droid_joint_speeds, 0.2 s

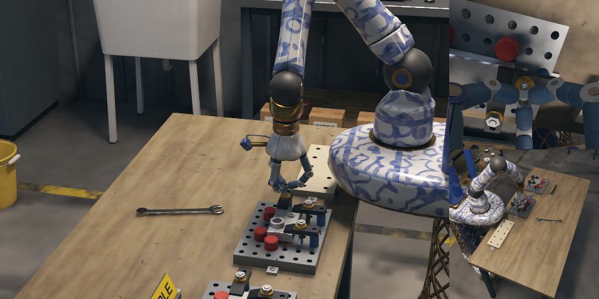R joints 11 37 58 135 -56 38 -163, 308 201 94, 0 0 -100, -30 -96 0, 12, tips 0 -14 131, 12 7 131, -12 7 131. Torso joints 589. Base. Camera 10 1704 944, 25 -86 -44, -96 -27 -2

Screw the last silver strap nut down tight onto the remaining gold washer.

[-0.10, 0.06, -0.13, 0.02, -0.13, -0.07, 0.11, 1.00, 0.000, 0.000, 0.000, 0.000, 0.000, 0.000, 0.000, 0.000, 0.000, 0.000, 0.000, 0.000, 0.00]
